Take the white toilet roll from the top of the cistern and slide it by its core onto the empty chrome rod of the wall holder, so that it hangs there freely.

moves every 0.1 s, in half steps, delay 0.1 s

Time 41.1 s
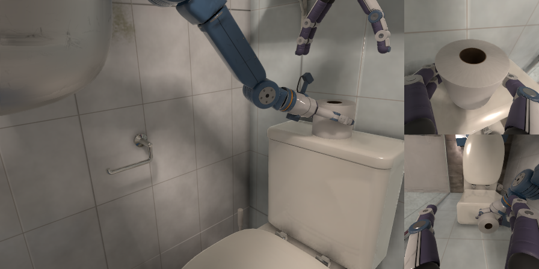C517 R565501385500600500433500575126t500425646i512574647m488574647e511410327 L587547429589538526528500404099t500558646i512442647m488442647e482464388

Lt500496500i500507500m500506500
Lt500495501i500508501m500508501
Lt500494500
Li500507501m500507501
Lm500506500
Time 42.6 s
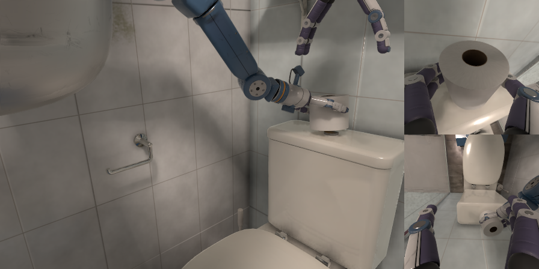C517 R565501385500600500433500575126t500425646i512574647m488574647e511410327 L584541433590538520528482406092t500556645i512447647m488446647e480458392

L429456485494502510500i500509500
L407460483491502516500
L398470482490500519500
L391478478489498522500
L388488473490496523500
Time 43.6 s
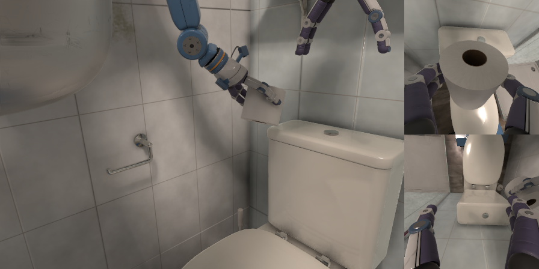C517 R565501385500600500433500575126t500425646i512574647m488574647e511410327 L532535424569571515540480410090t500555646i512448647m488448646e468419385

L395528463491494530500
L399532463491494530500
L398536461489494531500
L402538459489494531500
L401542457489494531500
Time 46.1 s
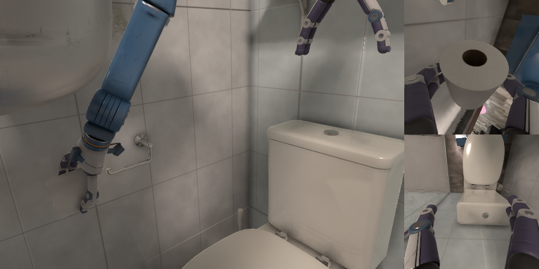C517 R565501385500600500433500575126t500425646i512574647m488574647e511410327 L420575397443579523553556437090t500555646i512448647m488448646e481454387

L493500529517496527500
L499498523511498521500
L501498520508504516500
L502498512
L499498507504504503500
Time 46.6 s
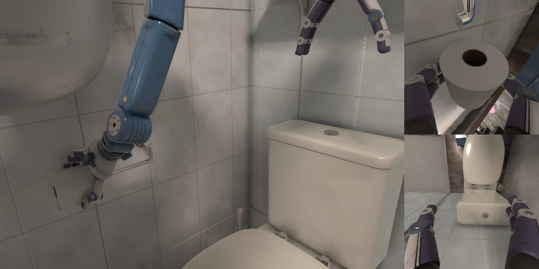C517 R565501385500600500433500575126t500425646i512574647m488574647e511410327 L420575403431566529542570443090t500555646i512448647m488448646e481459388

hold
hold
hold
hold
hold
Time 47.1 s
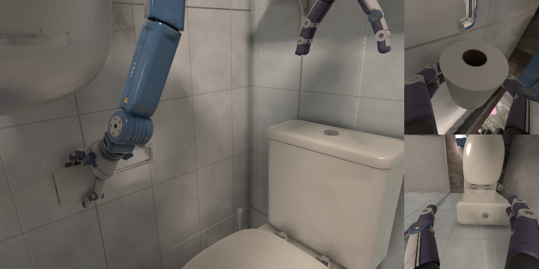C517 R565501385500600500433500575126t500425646i512574647m488574647e511410327 L420575404431565530542571443090t500555646i512448647m488448646e481459388

L496502500
hold
hold
hold
L503494505
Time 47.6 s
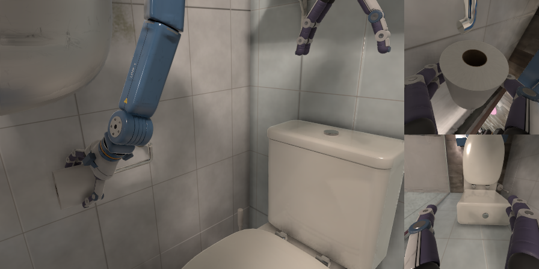C517 R565501385500600500433500575126t500425646i512574647m488574647e511410327 L420575404431565530542571443090t500555646i512448647m488448646e481459389

L510490515502500499500
L517490523503498496500
L519492524
L523496522
L525498518502500499500
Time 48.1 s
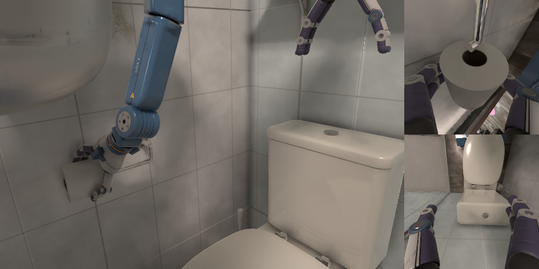C517 R565501385500600500433500575126t500425646i512574647m488574647e511410327 L425573410431566530543571444090t500555646i512448647m488448646e480455392

L525498518
L529498521502500499500
L533498523
L537498528
L544498531
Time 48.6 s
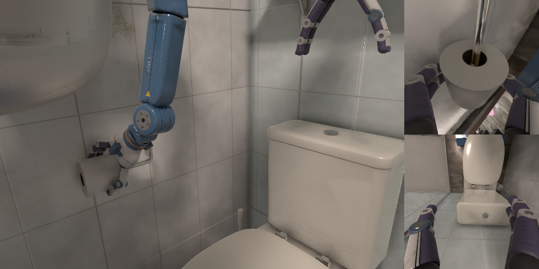C517 R565501385500600500433500575126t500425646i512574647m488574647e511410327 L434573416431566530544571444090t500555646i512448647m488448646e479453393

L547498534
L545498533
L541498530
L535498524
L527500517
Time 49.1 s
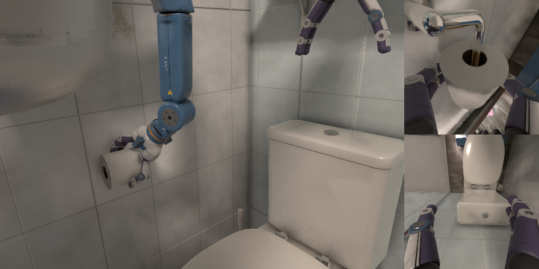C517 R565501385500600500433500575126t500425646i512574647m488574647e511410327 L445573424431566530544571444090t500555646i512448647m488448646e478453395

L518506513
L511512508
L505516504
L500514500
L499508498
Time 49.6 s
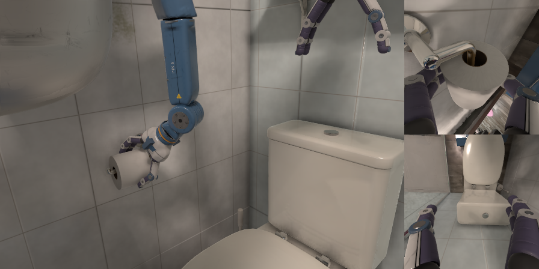C517 R565501385500600500433500575126t500425646i512574647m488574647e511410327 L449576427431566530544571444090t500555646i512448647m488448646e477456397

hold
hold
hold
hold
hold
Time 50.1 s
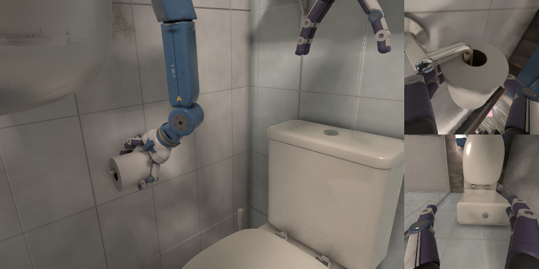C517 R565501385500600500433500575126t500425646i512574647m488574647e511410327 L449577427431566531544571444090t500555646i512448647m488448646e477457397

hold
hold
L499498498t500496500i500504500m500502500
Lt500499500i500500501m500500501
Lt500502500i500498500m500498500
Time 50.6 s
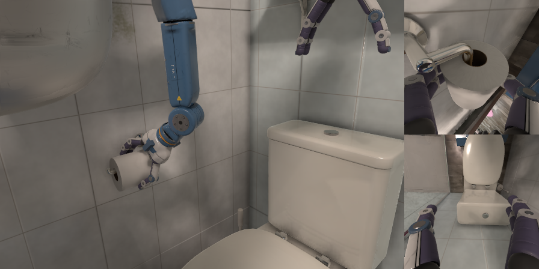C517 R565501385500600500433500575126t500425646i512574647m488574647e511410327 L449577427432566531544571444091t500556645i512448647m488448646e477457397

Lt500504500i500496500m500496500
Lt500510500i500489500m500489500
Lt500511500i500489500m500489500
Lt500506500
Lm500497500
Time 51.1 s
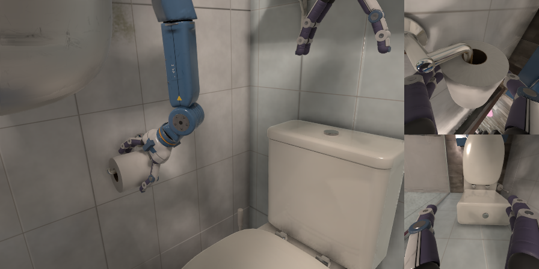C517 R565501385500600500433500575126t500425646i512574647m488574647e511410327 L449577427431566531544571444112t500566646i512437647m488437647e477457397

hold
hold
L503496496t500502500i500497500m500498500
L508494494
L518486491501498497500t500504500i500495500m500496500
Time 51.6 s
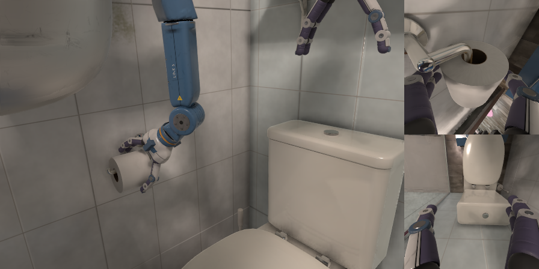C517 R565501385500600500433500575126t500425646i512574647m488574647e511410327 L450576426432566531544571445117t500567646i512433647m488434647e478457396

L527474490503498496500i500497500
L539462493503496494500t500505500i500496500m500495500
L550454496505494493500
L555448501503492489500t500504500i500496500m500496500
L555444505501490488500
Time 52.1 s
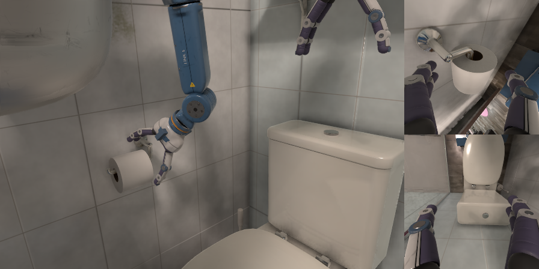C517 R565501385500600500433500575126t500425646i512574647m488574647e511410327 L460568425434568530549570448126t500573645i512428647m488428647e479451391

L551446507500490487500
L542452507499490489500
L531462506499492489500
L522472507498494492500
L513482502
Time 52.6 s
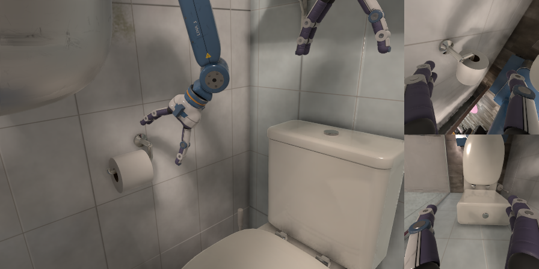C517 R565501385500600500433500575126t500425646i512574647m488574647e511410327 L472556428439576524560564453126t500575645i512426647m488426647e478438387

L504492500499498498500
hold
L498498496
hold
hold
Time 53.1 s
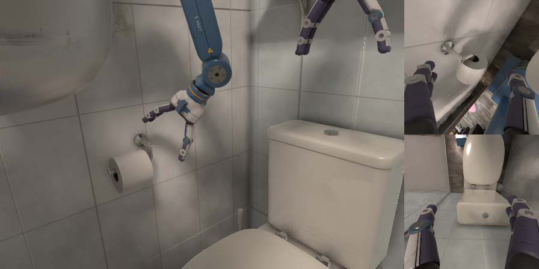C517 R565501385500600500433500575126t500425646i512574647m488574647e511410327 L473555428439576523561563453126t500575645i512426647m488426647e477438387

hold
hold
hold
hold
hold
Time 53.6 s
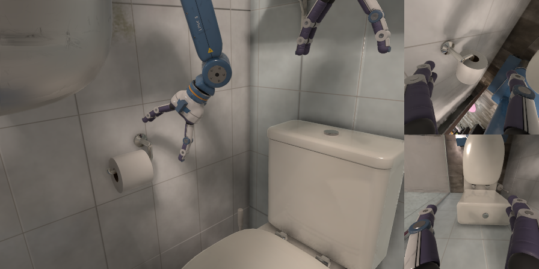C517 R565501385500600500433500575126t500425646i512574647m488574647e511410327 L473555428439576523561563453126t500575645i512426647m488426647e477438387

hold
hold
hold
hold
hold
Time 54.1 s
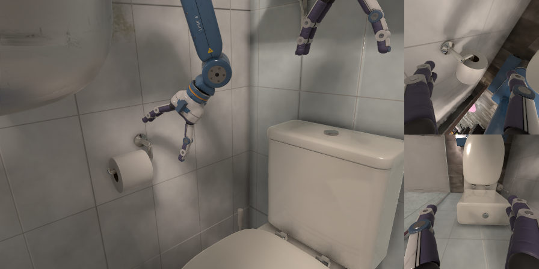C517 R565501385500600500433500575126t500425646i512574647m488574647e511410327 L473555428439576523561563453126t500575645i512426647m488426647e477438387

hold
hold
hold
hold
hold
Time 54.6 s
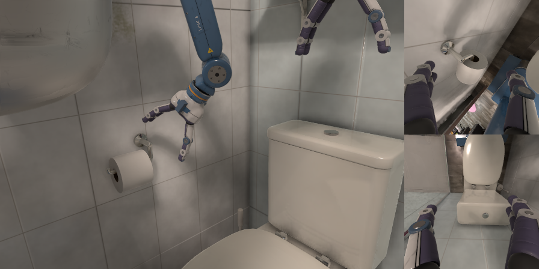C517 R565501385500600500433500575126t500425646i512574647m488574647e511410327 L473555428439576523561563453126t500575645i512426647m488426647e477438387

done
